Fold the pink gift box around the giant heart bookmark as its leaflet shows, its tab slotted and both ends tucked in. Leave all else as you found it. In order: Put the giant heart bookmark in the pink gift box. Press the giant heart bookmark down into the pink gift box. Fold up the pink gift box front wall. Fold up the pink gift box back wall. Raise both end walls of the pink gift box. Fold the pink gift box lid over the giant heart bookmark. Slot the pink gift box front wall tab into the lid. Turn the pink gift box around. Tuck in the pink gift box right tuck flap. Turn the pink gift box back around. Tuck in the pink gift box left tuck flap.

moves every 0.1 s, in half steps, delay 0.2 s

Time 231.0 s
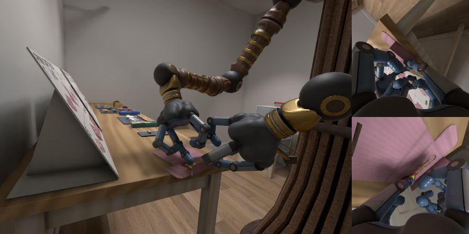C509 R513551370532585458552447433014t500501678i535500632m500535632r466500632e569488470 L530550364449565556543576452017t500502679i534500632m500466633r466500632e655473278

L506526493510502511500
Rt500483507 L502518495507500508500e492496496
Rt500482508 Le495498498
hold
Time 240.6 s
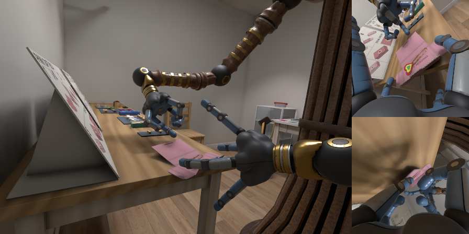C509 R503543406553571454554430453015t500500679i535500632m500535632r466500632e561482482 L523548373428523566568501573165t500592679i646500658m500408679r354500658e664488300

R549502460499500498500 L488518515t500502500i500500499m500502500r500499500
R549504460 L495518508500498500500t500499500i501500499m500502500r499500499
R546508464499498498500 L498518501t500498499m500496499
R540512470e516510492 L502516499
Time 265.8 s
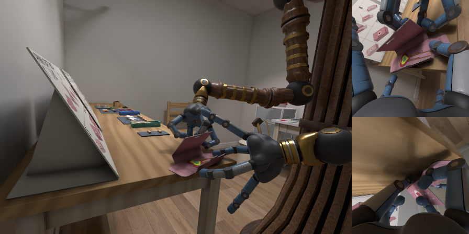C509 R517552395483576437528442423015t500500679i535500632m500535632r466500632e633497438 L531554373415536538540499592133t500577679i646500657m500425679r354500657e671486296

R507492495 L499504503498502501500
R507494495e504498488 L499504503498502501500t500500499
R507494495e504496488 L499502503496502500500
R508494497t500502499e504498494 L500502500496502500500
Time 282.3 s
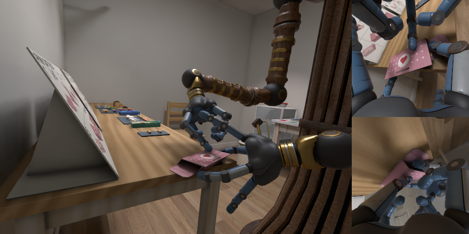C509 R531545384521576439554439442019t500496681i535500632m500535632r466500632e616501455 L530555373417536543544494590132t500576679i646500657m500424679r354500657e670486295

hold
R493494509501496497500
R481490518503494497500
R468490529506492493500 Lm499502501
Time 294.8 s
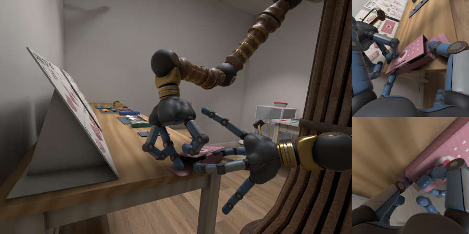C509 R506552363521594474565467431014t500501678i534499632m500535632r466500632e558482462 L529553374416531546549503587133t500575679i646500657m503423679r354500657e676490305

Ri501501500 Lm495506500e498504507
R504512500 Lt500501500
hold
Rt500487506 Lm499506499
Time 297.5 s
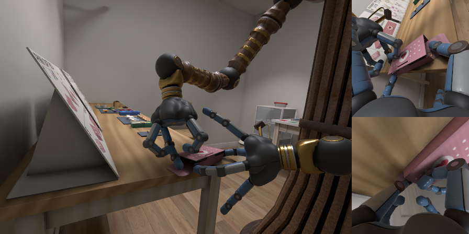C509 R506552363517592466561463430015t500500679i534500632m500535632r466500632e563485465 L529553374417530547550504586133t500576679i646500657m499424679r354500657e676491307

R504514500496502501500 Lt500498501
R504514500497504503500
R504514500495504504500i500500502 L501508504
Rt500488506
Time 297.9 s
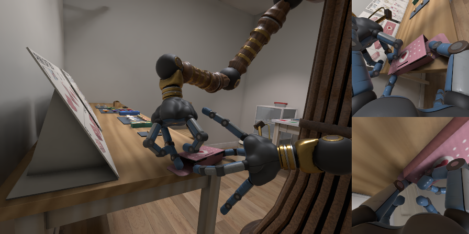C509 R506552363517592465560462430016t500499679i534500631m500535632r466500632e564486465 L528553374417530547551503586133t500576679i646500657m499424679r354500657e675490305

Lm505509501
Rt500489505 Lt500498500
hold
Rt500489505i501500503 Lm505509500
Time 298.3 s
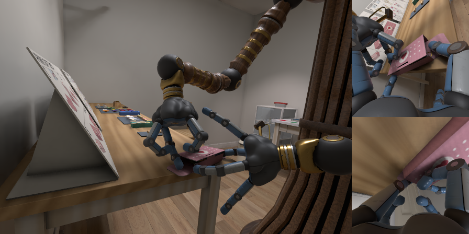C509 R506552363516592463560461430016t500499679i534500631m500535632r466500632e565487466 L529553374417530547550503586132t500576679i646500657m499424679r354500657e675490305

R504514499500500500500
R502514499501502497500t500490505
Rt500491505 Lt500498499
R504514499500500500500 L500508504491504503500m505509499
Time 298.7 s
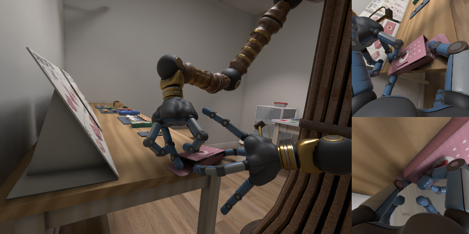C509 R506552363517592464559462429016t500499679i534500632m500535632r466500632e563486465 L529553374417530547550503586132t500576679i646500657m499424679r354500657e675490305

R504514499500500500500
Rt500488505 Lm505509499
R506512500i500499500
R506510500497500503500
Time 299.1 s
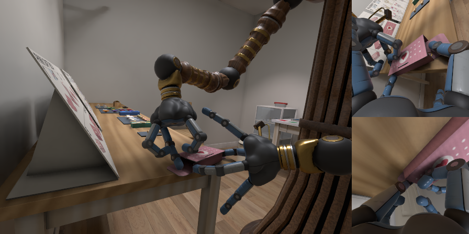C509 R506552363518592465558461429013t500501678i534500634m500535632r466500632e563485465 L528553374417530547551503586132t500576678i646500657m500424679r354500657e675490305

R506510500496500506500
Lt500497501
Rt500490505i500499500
Ri501500500
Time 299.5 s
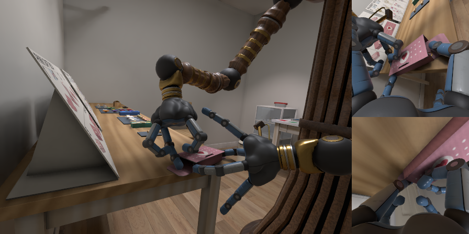C509 R506552363516592464559461429015t500499679i534500633m500535632r466500632e565486466 L528553374417530548551503586132t500576678i646500657m500424679r354500657e675490305

hold
Rt500491505
R504512499499500503500
R504512499497500503500 L505508502491496503500
R506512500497500503500 L507508502491492503500
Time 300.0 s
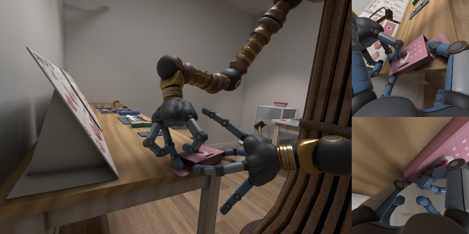C509 R506552363516592464559462429015t500500679i534500632m500535632r466500632e565487466 L528553374418530548551503586132t500576679i646500657m500424679r354500657e675490305

R504512500497500503500t500489505 L509504501491490505500m502510500
R504514500497500503500t500489505 L511500500493488505500t500498500m500508500
L508494499492490503500m497498500
Ri501499502 L504486500494494502500m496493500
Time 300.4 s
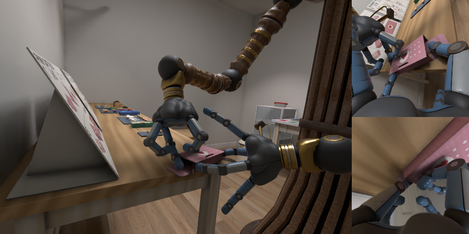C509 R506552363515592462560462430014t500501678i534500631m500535632r466500632e567487466 L530553374415529543546504589123t500574679i646500657m504432679r354500657e680492310

L507478502t500501500m497492500
R506512498 L511472500t500502500
L511468496498500501500
Rt500488506i502499502 L508468486
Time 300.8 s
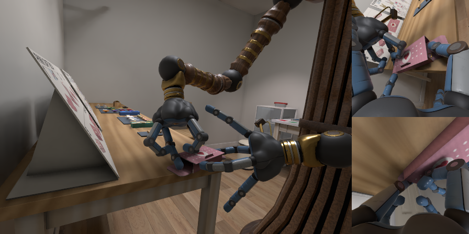C509 R506552363514591462560462430014t500501678i534501631m500535632r466500632e567488466 L531550374413530539542506590129t500574679i646500657m500426679r354500657e679489303

L502474476
L497482469
Rt500486506i502499502 L494492472
L491502476
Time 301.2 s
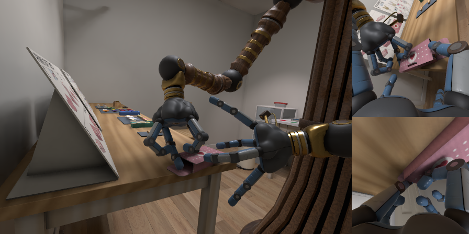C509 R506552363514591462560462430014t500501679i534500632m500535632r466500632e567488466 L532544370413530539542507590131t500575679i646500657m500425679r354500657e677484294

L493510486
Rt500488506 L495512493
L497512499
L500510500
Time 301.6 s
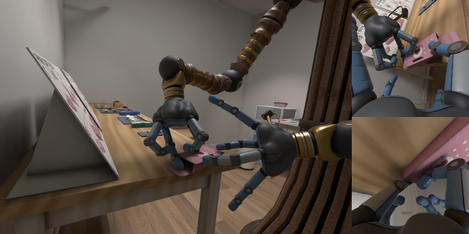C509 R506552363514591462560462430015t500500678i534500632m500535632r466500632e567488466 L530544365413530539543507590131t500575679i646500657m500425679r354500657e679485296

Rt500486506
hold
Lt500501500
Rt500487506
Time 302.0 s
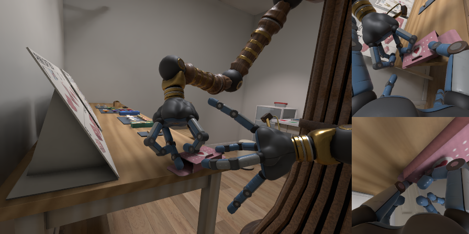C509 R506552363514591462560462430015t500500679i534500632m500535632r466500632e567488466 L530546365413529539542506590131t500575679i646500657m500425679r354500657e679486298

hold
L500496500t500502500
R504512499t500488506 L502488499
R504506499 L506478498
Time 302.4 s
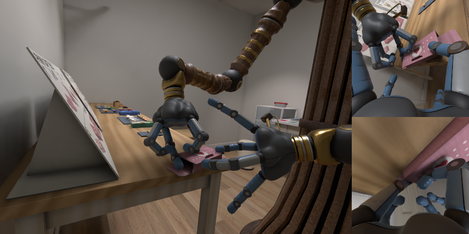C509 R506552363514591462560462430015t500500679i534500632m500535632r466500632e567488466 L530546365413530539542506590131t500575679i646500657m500425679r354500657e679486297

R504498500 L509474490t500497500m500503500
R504488500t500488505 L517478472t500491500m500509500
R503478501t500489504i499500499 L525482457t500488500m500512500
R501466502 L526490454506500498500t500488500m500512500
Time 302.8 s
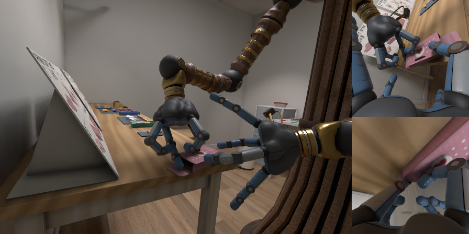C509 R506551363514591462560462430021t500494682i536499634m500535632r466500632e567488466 L532541362413530539542507590125t500573679i646500657m500428679r354500657e679481289

R501458504500502500500t500506498i499501499 L522500462514502491500t500488500m500512500
R510466511506510500500t500509496 L515506471527506481500t500488500m500512500
R519480516513520500500t500510495 L507510478541508472500t500488500m500512500
R525488516515526501500t500506497 L505514483547508466500t500488500m500512500
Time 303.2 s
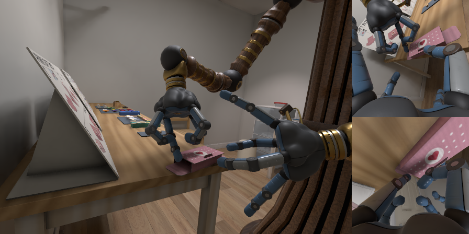C509 R507543364512592463558463427021t500494682i535500633m500535632r466500632e568488467 L537541353416532543544493590094t500556679i646500657m500443679r354500657e683476284

R523490517517526500500 L505516483547508466500t500488500m500512500
R524490519517526500500 L505518483547508466500t500487500m500512500
R524488519517526500500 L505518485547508466500t500487500m500512500e470504498
R526488518517526500500 L505518485546510468500t500487500m500512500e474518516
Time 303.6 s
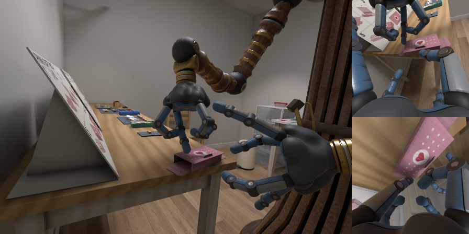C509 R512541367506596472542473414015t500500679i535500633m500535632r466500632e574491466 L538544350427534560541451577063t500540679i646500657m500458679r354500657e675471276

R526488518516524498500 L505520485546510468500t500487500m500512500e476530532
R524488519516524498500 L505520485547508466500t500487500m500513500e469532537
R521488518517526500500 L505522485547508466500t500487500m500513500e461532540
R523490517517526500500 L503522486547508466500t500494499m500513499e449528536
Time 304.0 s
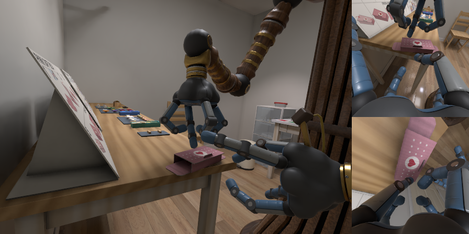C509 R517538372502599483524483404015t500500679i535500633m500535632r466500632e577492465 L539548347440526575528419551032t500523679i646500657m500472679r354500657e670476282

R524490519517524500500 L504522488547508466500t500494499m500507499e442530540
R522488520517524500500 L504522488546508468500m500506499e436530547
R521488518516524498500 L505520490542508470500t500493497i498500502m500510495r501500501e434530552
R513492512510516498500 L505510496527506480500t500499500i500501500m500502500r501500500e456518537
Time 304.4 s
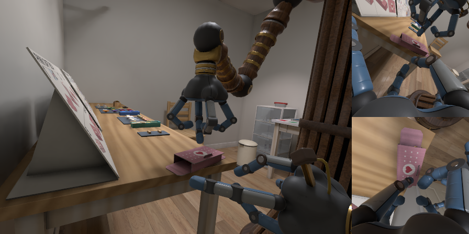C509 R521536375500600495505495400015t500500679i535500633m500535632r466500632e578493462 L540553343450511586506402517011t500514679i646500657m500484679r354500657e659483291

Lt500496498i499500501m500506497r501500501e482506515
L501498502t500490494i494500505m500515491r504500503
Lt500499500i501500500m500501500r497500497
Rt500499500m500500501 Lt500497498i497500503m500505497r500500499
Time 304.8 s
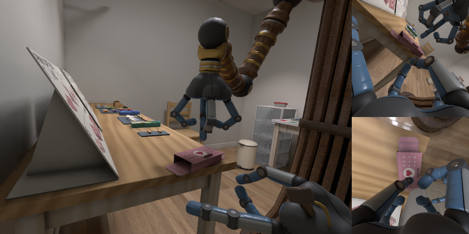C509 R523535377500600500498500400015t500500679i535500633m500535632r466500632e578493461 L541554342453505588497400504000t500508676i644500659m500492675r357500661e654485296

Rt500484507i504500513m500504514r495500513 Lt500492495i492500506m500512492r507500506
Rt500448512i524500536m500524537r476500536 Lt500489493i492500506m500515490r508500506
Rt500422507i555500544m500555544r445500544 Li492500506r508500506
Rt500416493i567500528m500567528r433500529 Lt500492494i492500505m500513491r508500506
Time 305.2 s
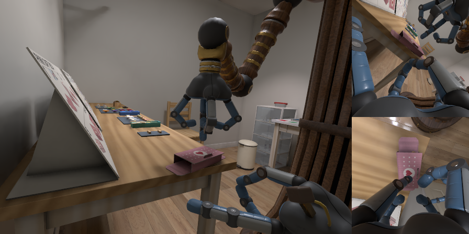C509 R523535377500600500498500400044t500478687i541500651m500541651r459500650e578493461 L541554342453505588497400505000t500508676i637500665m500493674r362500664e654485296

Rt500446490i548500509 Li492500505r508500505
Rt500471491i523500499m500523499r477500499 Li492500505m500512492r508500505
Lt500493495i492500505m500511492r508500505
Rt500496498 Li491500505r508500505
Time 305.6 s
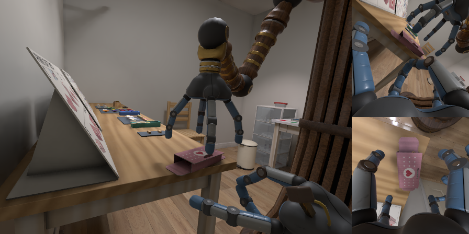C509 R523535377500600500498500400194t500394681i608500679m500608679r393500679e578493461 L541554342453506588498400505000t500508675i628500671m500494674r372500671e654485295

R501500502t500506499i497500500m500497500r502500500 Lt500496496i491500504m500507494r509500505
R499506503500502500500t500514499i491500500m500491500r508500500 Lt500502500i491500504m500498500r509500504
R495510504500506500500i488500500m500488500r511500500 Lt500506502i493500503m500493503r502500501
R497514503t500508500i489500500m500489500r511500500 Li504500498r497500498
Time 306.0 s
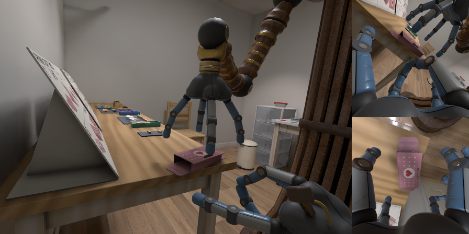C509 R523536377500600500498500400187t500398679i605500679m500605679r395500679e578493461 L541554342453506588498400505000t500509675i617500676m500493673r382500677e654485295

R501516502t500505500i489500499m500489499r510500499 Lt500498499i511500494m500502499r491500495
R501518502t500504500i489500500m500489500r511500500 Lt500484491i513500494m500521486r491500495
R501518504t500504500i489500500m500489500r511500500 Lt500475483i505500497m500534473r496500497
R501520504t500506500i488500500m500488500r512500500 Lt500480486i493500503m500528477r505500503
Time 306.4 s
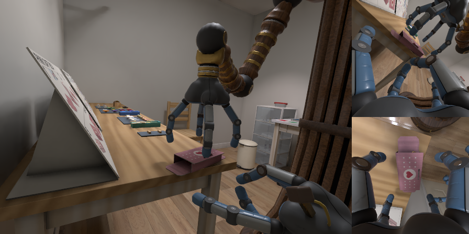C509 R522540377500600500496500400162t500408679i590500679m500590679r410500679e579493461 L541554342453506588498400505000t500508674i624500673m500493673r376500673e654485295

R501520502t500507500i488500500m500488500r511500500 Lt500487491i491500504m500520485r509500504
R501518502t500508500i488500500m500488500r511500500 Lt500493494i491500504m500512491r509500504
R503516501t500509500i488500500m500488500r512500500 Lt500499498i491500504m500504497r509500504
R503514501t500509500i488500500m500488500r512500500 Lt500505501i491500504m500495502r509500504
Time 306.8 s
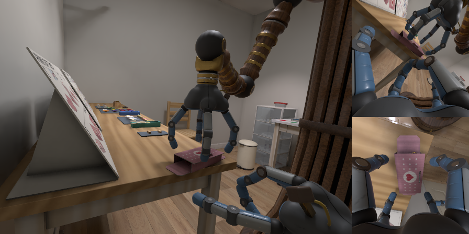C509 R522544377500600500496500400139t500416679i575500679m500575679r424500679e580494461 L541554342453506588498400505000t500508674i617500676m500494673r383500676e654485295

R501512502t500509500i488500500m500488500r512500500 Lt500507503i496500502m500491504r505500502
R501508504t500509500i488500500m500488500r512500500 Lt500505503i507500497r493500497
R501504504t500511500i499500500m500500499r511500500 Lt500491496i515500493m500511494r485500493
R501504504t500512500m499502500r500501500 Lt500478486i513500494m500529479
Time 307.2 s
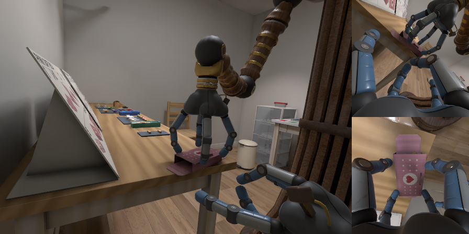C509 R522547377500600500496500400115t500428679i562501679m501563679r436500679e581494461 L541554342453506588498400505008t500515676i612500678m500487676r388500679e654485295

R503506503t500502500i494499499m499494499r505501499 Lt500474482i504500498m500535472r496500498
Rt500502499i489499498m499489499r509500498 Lt500481486i493500504m500527478r507500503
R503504501 Lt500488491i491500504m500519486r509500504
Ri493499499m499492499 Lt500494495i491500504m500511492r509500504
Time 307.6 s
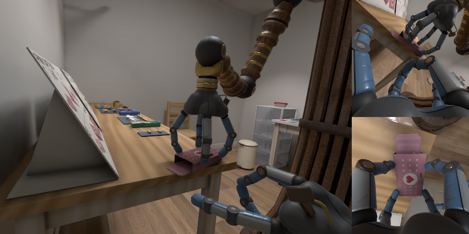C509 R522547377500600500496500400110t500433679i561501679m501562679r437499679e581494461 L541554342453506588498400505000t500507673i621500674m500494672r379500674e654485296

Rt500505500i491499499m499490499r509501499 Lt500500499i491500504m500503498r509500504
Ri490499499m499489499r510502499 Lt500505502i491500503m500494503r509500503
Rt500506499i489499498m498488498r511502498 Lt500507503i497500501m500490505r503500501
Rt500507499i489498498m498488498r512502498 Li510500496r490500496
